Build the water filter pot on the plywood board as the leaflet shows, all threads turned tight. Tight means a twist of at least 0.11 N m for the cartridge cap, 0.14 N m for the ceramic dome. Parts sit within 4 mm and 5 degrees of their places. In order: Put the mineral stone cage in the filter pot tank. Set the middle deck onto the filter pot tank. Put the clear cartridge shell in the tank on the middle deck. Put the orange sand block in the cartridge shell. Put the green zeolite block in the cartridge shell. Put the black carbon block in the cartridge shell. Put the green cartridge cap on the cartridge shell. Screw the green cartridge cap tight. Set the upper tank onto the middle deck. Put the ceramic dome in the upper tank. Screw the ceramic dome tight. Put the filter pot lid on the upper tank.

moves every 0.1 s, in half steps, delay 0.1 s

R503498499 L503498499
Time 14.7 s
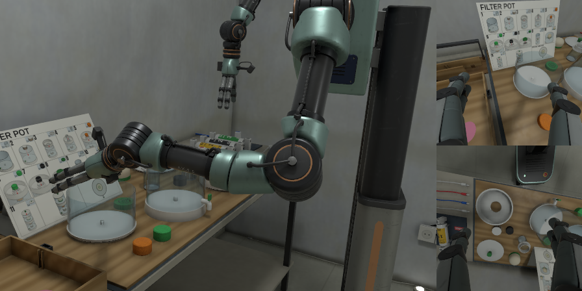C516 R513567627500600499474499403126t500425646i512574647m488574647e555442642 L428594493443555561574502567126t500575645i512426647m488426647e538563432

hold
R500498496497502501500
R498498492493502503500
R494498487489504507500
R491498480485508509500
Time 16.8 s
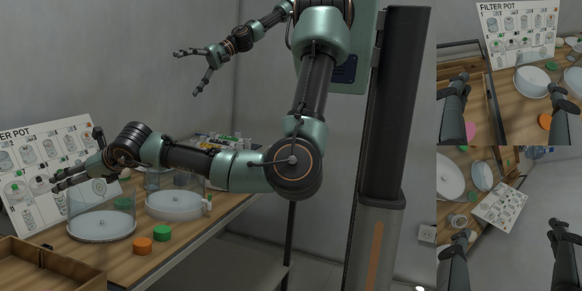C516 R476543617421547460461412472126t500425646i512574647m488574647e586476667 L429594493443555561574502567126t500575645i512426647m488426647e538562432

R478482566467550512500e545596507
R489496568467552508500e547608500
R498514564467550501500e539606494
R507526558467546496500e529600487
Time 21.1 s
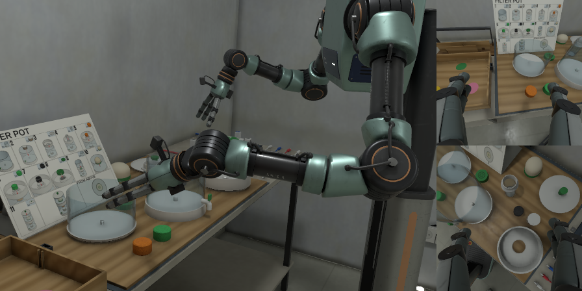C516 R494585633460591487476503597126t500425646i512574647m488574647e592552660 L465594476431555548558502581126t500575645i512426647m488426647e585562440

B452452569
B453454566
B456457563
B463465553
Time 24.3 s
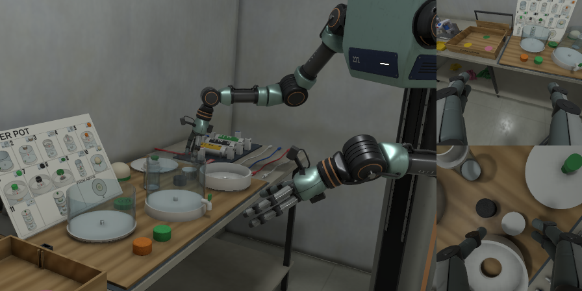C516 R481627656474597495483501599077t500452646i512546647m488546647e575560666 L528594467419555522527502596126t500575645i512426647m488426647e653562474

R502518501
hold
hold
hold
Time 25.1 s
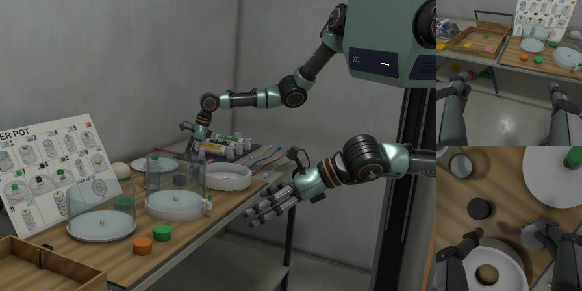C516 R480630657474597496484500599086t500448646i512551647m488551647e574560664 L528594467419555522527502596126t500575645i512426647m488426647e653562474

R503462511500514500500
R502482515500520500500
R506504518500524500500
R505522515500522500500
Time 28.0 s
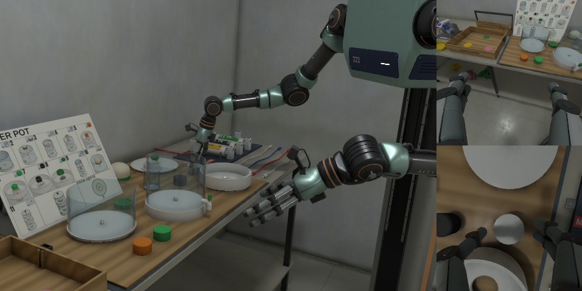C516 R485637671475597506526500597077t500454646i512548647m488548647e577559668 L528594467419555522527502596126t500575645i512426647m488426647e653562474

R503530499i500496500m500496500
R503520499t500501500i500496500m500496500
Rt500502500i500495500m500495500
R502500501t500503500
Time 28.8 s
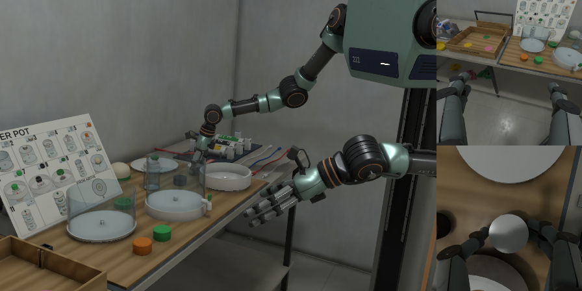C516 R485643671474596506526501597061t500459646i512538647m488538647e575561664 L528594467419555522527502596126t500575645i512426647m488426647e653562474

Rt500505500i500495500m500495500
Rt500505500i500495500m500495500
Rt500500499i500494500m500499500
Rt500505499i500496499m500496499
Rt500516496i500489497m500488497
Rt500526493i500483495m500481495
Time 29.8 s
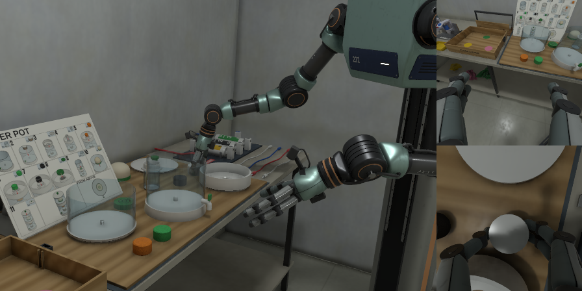C516 R485644671475596506526500597049t500465645i512532646m488532646e575561664 L528594467419555522527502596126t500575645i512426647m488426647e653562474

R500490500
R500476500
R501454491500498500500
R497432475500494500500
R494420452500490500500
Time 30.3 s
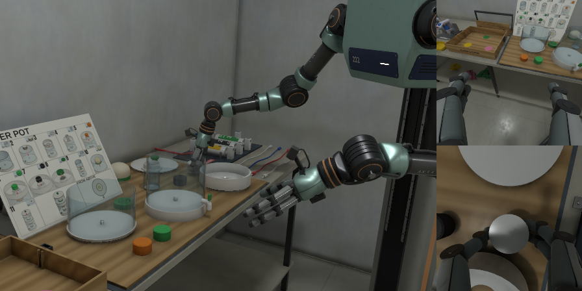C516 R484639671475597506526500597049t500465645i512532646m488532646e576560666 L528594467419555522527502596126t500575645i512426647m488426647e653562474

R491420431500484500500
R490428417500482500500
R489432411500480500500
R489432411498480499500
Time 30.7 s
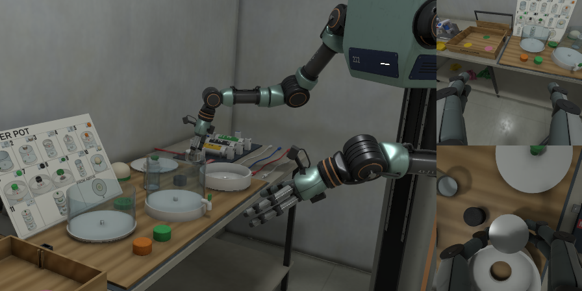C516 R483624658474596504516500599049t500465645i512532646m488532646e577561666 L528594467419555522527502596126t500575645i512426647m488426647e653562474

R490432409498480499500
R491434412500480500500
R493436411500480500500
R493434409500480500500
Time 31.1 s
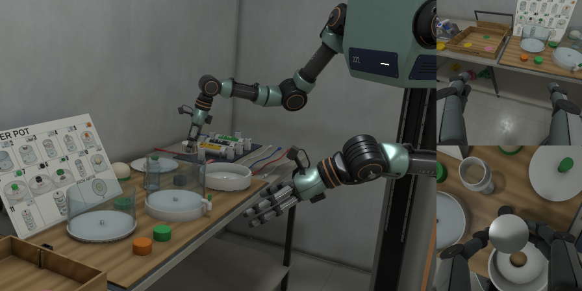C516 R480611640474597500502500600049t500465645i512532646m488532646e573563657 L528594467419555522527502596126t500575645i512426647m488426647e653562474

R492436406498480499500
R492444406498480499500
R492452401500480500500
R493464397500480500500
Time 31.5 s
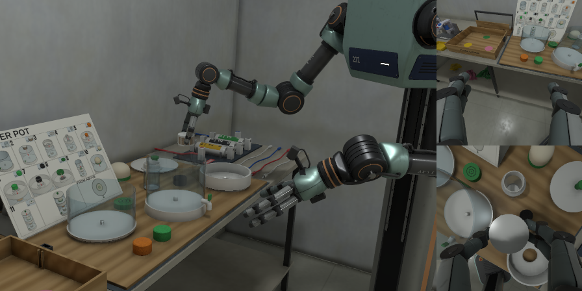C516 R478599621475597496488501599049t500465645i512532646m488532646e567564643 L528594467419555522527502596126t500575645i512426647m488426647e653562474

R492476394499480502500
R493486397499480502500
R491494403500482500500
R492498413500486500500
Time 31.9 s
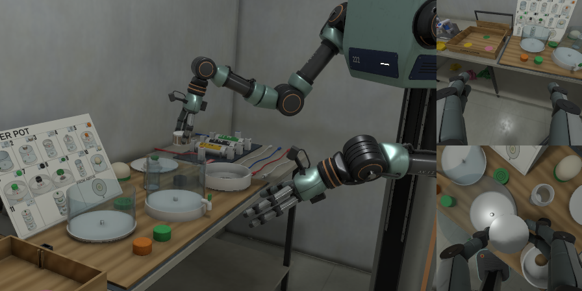C516 R476594599475597492474501597049t500465645i512532646m488532646e563562624 L528594467419555522527502596126t500575645i512426647m488426647e653562474

R495502429500488500500
R496508449499490502500
R499516471
R502518489
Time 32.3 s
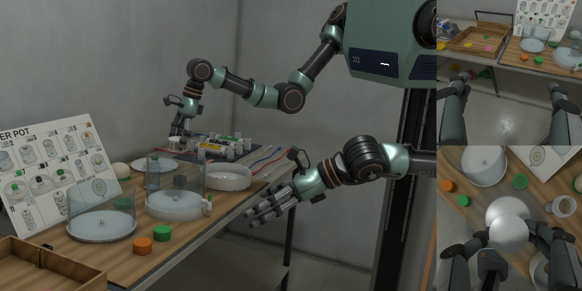C516 R474594583476597491465500594049t500465645i512532646m488532646e561559613 L528594467419555522527502596126t500575645i512426647m488426647e653562474

R503510499500500500500
hold
hold
hold
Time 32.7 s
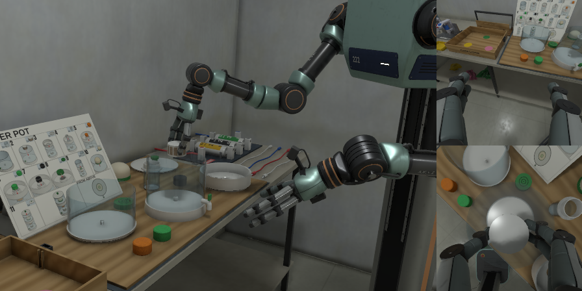C516 R474597582476597490464500593049t500465645i512532646m488532646e562559611 L528594467419555522527502596126t500575645i512426647m488426647e653562474

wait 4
R502524504
R502554504499500502500
R502580504
R501588503
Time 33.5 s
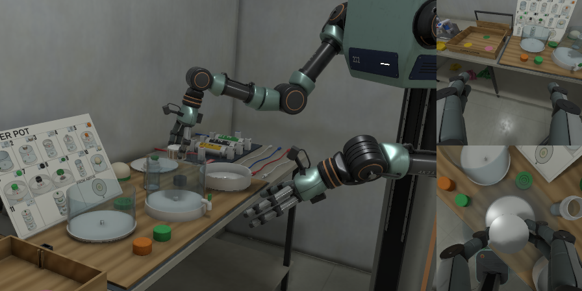C516 R474602582476597490464500593049t500465645i512532646m488532646e563559612 L528594467419555522527502596126t500575645i512426647m488426647e653562474

R502594504497500501500
R502596504
R501582506
R501570503
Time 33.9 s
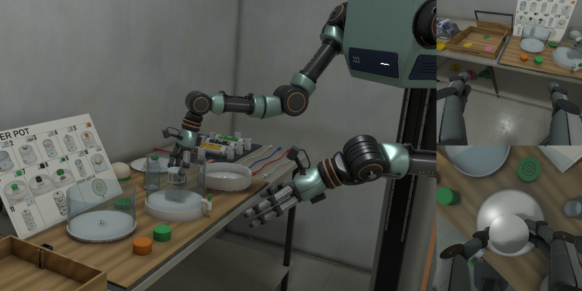C516 R474624582475596489464502593049t500465645i512532646m488532646e563560614 L528594467419555522527502596126t500575645i512426647m488426647e653562474

R502548501
R502532501
R502522501
R503520502
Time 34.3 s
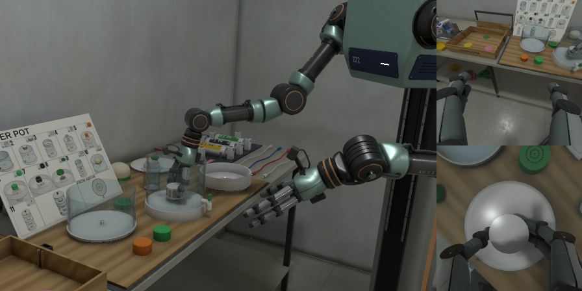C516 R473633582475596489464501593049t500465645i512532646m488532646e562559613 L528594467419555522527502596126t500575645i512426647m488426647e653562474

hold
R502502501
hold
hold
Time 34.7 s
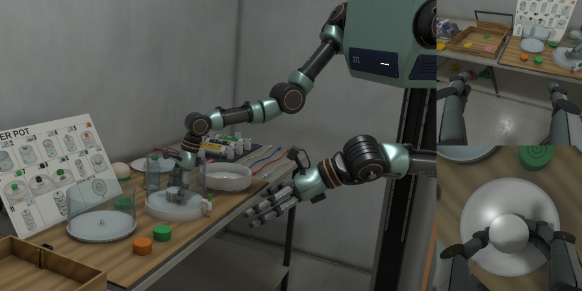C516 R473636582475596489464501593049t500465645i512532646m488532646e561559613 L528594467419555522527502596126t500575645i512426647m488426647e653562474

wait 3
R502500501
hold
hold
Rt500520495i500484496m500484497
R502498501t500507499i500494499m500495499
Rt500499500i500501500m500501500
Rt500498500i500502500m500502500
R501498503t500497500i500503500m500503500
R501494503t500496500i500504500m500504500
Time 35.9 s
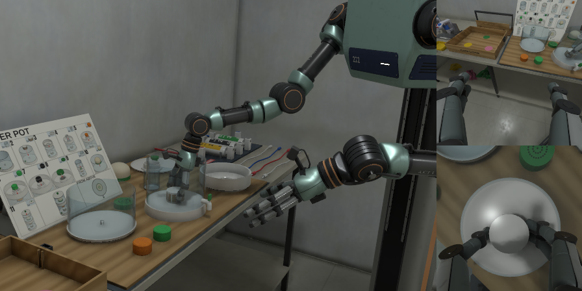C516 R473636582475596489464502593054t500463645i512534646m488534646e561559613 L528594467419555522527502596126t500575645i512426647m488426647e653562474

R501484503t500491500i500510500m500509500
R502472501t500494500i500508500
R502458501i500505500m500505500
R502442501
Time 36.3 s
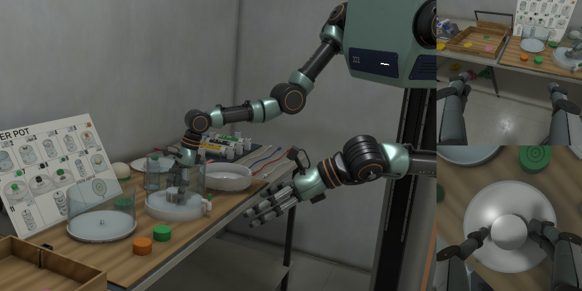C516 R473633582475596489464501593069t500456645i512542647m488542646e562559613 L528594467419555522527502596126t500575645i512426647m488426647e653562474

R501422503
R501410503
R502408501
R502416501
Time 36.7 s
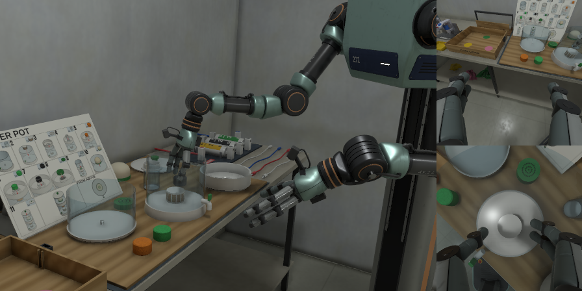C516 R473617582475596489464501593070t500456645i512543647m488543646e564561614 L528594467419555522527502596126t500575645i512426647m488426647e653562474

R502428501
R501442503
R503454502
R502466504
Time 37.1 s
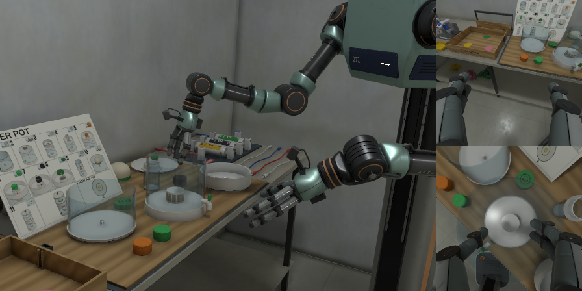C516 R473603582475596489464501593070t500456645i512543647m488543646e563560613 L528594467419555522527502596126t500575645i512426647m488426647e653562474

R502480504
R501492503
hold
hold
R512490531497498501500t500509500i500492500m500491500
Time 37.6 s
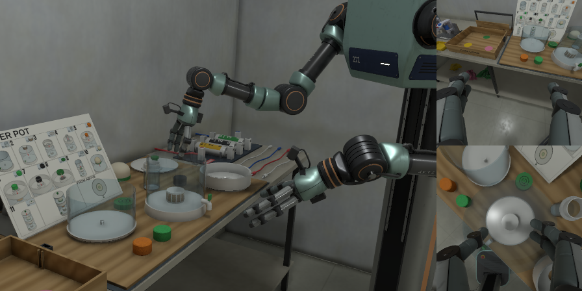C516 R474600582475596489464501593070t500456645i512543647m488543646e563560613 L528594467419555522527502596126t500575645i512426647m488426647e653562474

R522484560496498502500t500513500i500488500m500488500
R533484588493496503500t500503500i500498500m500498500
R539490604493496503500t500511499i500492499m500492499
R541500612493496503500t500501500i500499500m500499500
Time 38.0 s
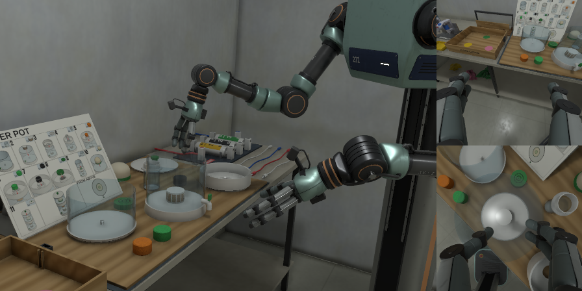C516 R477598592474596486463503593053t500465645i512535647m488535646e566564622 L528594467419555522527502596126t500575645i512426647m488426647e653562474

R541512612493496503500t500510498i500491499m500491499
R542522608492496502500t500500501i500498501m500498501
R541528605493496500500t500507499i500495499m500495499
R540534607494496501500t500497501i500501500m500501500
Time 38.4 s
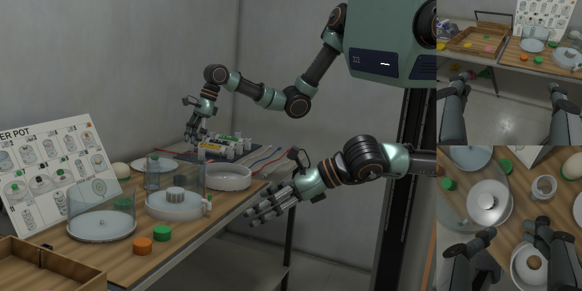C516 R487601617472594480460507591042t500471645i512530646m488529646e577566655 L528594467419555522527502596126t500575645i512426647m488426647e653562474

R538536606494496501500i500501500m500501500
R538538606494496501500
R538538603494496501500
R538542606494498501500
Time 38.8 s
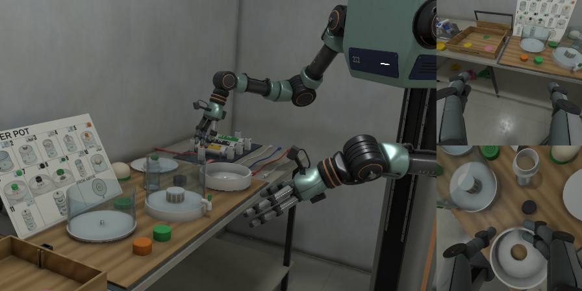C516 R493607635472593477458510590044t500469645i512530646m488530646e585559675 L528594467419555522527502596126t500575645i512426647m488426647e653562474

R538542603496498502500
R536542597497498501500
R533540588497498501500
R528538576497498501500
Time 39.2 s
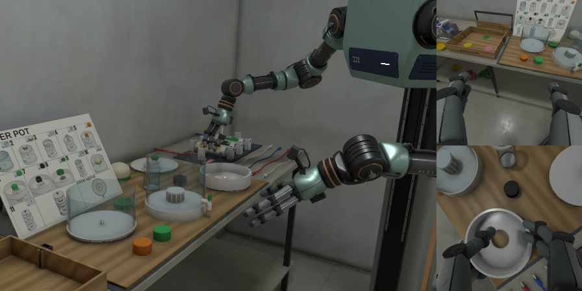C516 R501616656472592474456512589044t500469645i512530646m488530646e592544693 L528594468419555522527502596126t500575645i512426647m488426647e653562474

R522536560
R514534534
R508530514
R503518502
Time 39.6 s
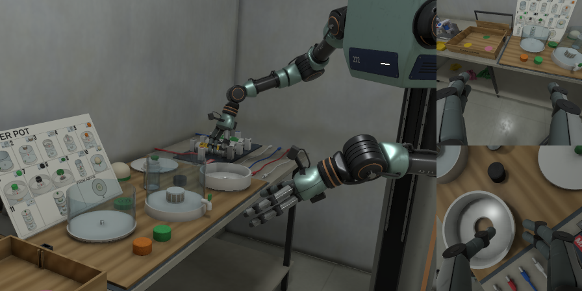C516 R505625668472592472455513588044t500469645i512530646m488530646e595541695 L528594468419555522527502596126t500575645i512426647m488426647e652563474

hold
R503498499
hold
R503500499t500504500i500496500m500496500
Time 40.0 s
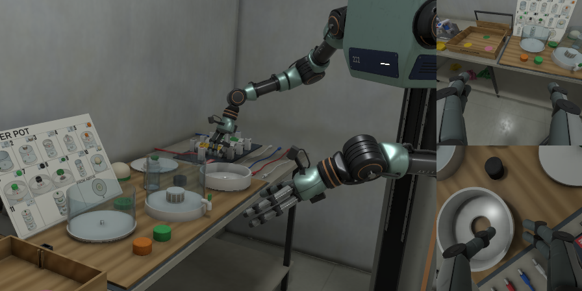C516 R505626668472592472455513588044t500469645i512530646m488530646e595542695 L528594467419555522527502596126t500575645i512426647m488426647e652563474

R500512500t500505500
R500528500i500495500m500496500
R501538498t500505500i500496500m500496500
R503542499t500505500i500496500m500496500
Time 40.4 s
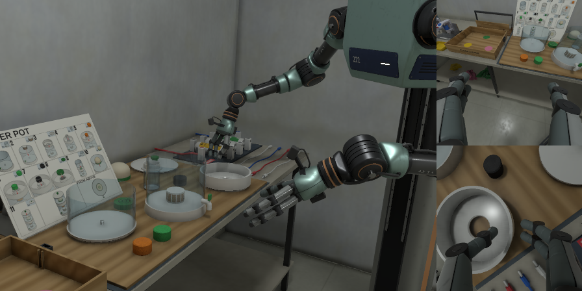C516 R505629669472592472455513588037t500473645i512527646m488526646e595545693 L528594467419555522527502596126t500575645i512426647m488426647e652563474

R503536499i500496500m500496500
R503532499t500504500i500496500m500496500
R502522501t500504500i500496500m500496500
R502514501t500504500i500496500m500496500
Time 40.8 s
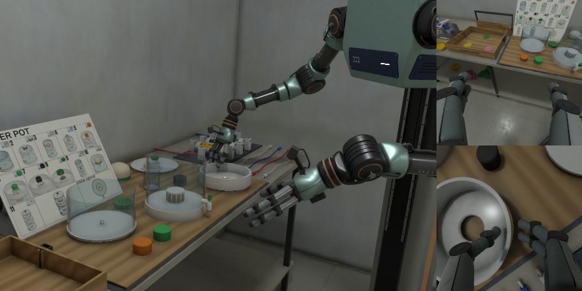C516 R505637668472592472455513588027t500478645i512522646m488522646e595551687 L528594467419555522527502596126t500575645i512426647m488426647e652563474

Rt500504500i500496500m500496500
Rt500504500i500496500m500496500
Rt500504500i500496500m500496500
Rt500504500i500496500m500496500
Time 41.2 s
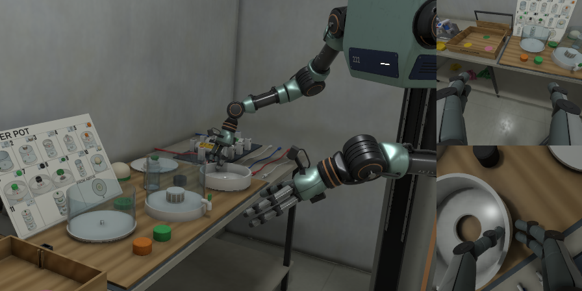C516 R505639668472592472455513588017t500483645i512517646m488517646e594552686 L528594467419555522527502596126t500575645i512426647m488426647e653563474

Rt500504500i500496500m500496500
Rt500504500i500496500m500496500
Rt500504500i500496500m500496500
Rt500504500i500496500m500496500
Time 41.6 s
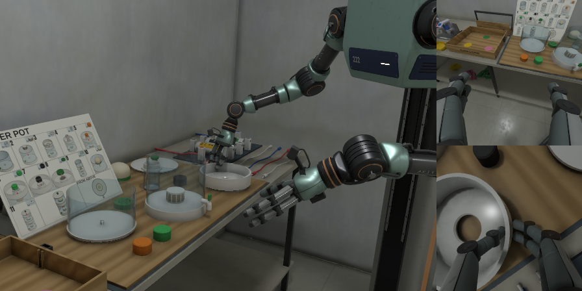C516 R505639668472592472455513588008t500488645i512513646m488513646e594552686 L528594467419555522527502596126t500575645i512426647m488426647e653563474

Rt500504500i500496500m500496500
Rt500499500i500495500m500496500
Rt500501500i500499500m500499500
Rt500515492i500490495m500490495
Rt500528484i500481490m500481490
Rt500534476i500474485m500474485
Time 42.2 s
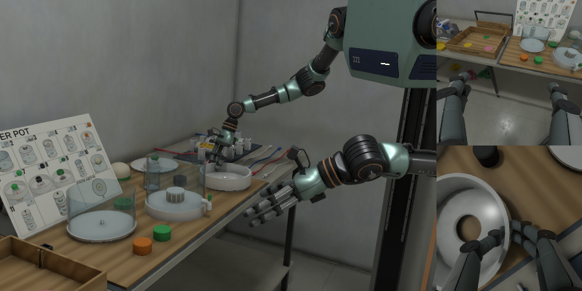C516 R505639668472592472455513588000t500491645i512508646m488508646e594552686 L528594467419555522527502596126t500575645i512426647m488426647e652563474

hold
Ri500474485
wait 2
R503496499
R504496498
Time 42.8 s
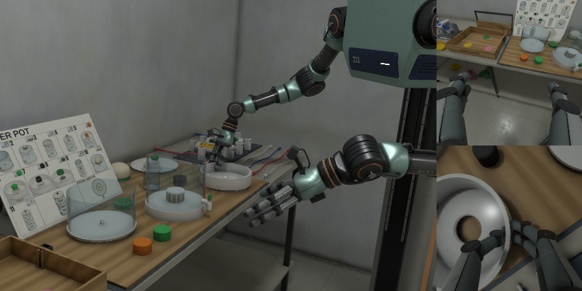C516 R505639668471592473455513588000t500493644i512508646m488508646e594552686 L528594467419555522527502596126t500575645i512426647m488426647e653563474

hold
hold
hold
R500480500
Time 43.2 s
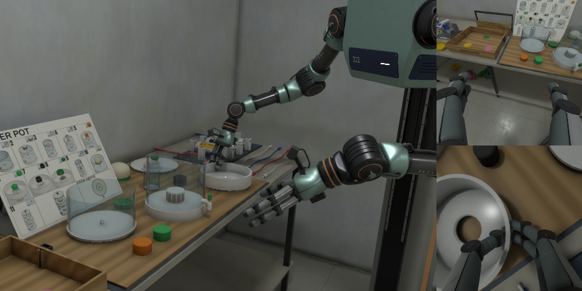C516 R505639668472592473455513588000t500493644i512508646m488508646e595552686 L528594467419555522527502596126t500575645i512426647m488426647e653563474

R498460499
R492434490498500499500
R485414479497500498500
R475400468497502498500
